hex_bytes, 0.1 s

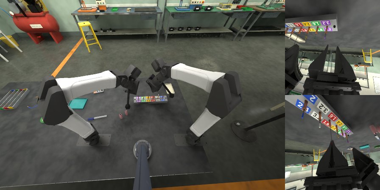R 78 524 442, -44 86 25, -50 0 -87, 1. L -64 521 422, 17 81 56, -96 0 29, 26. Head 0 52. Camera 638, 0 79 62, 100 0 0

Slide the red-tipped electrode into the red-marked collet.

8228018308047FF809FFF800800800800800800A91800800
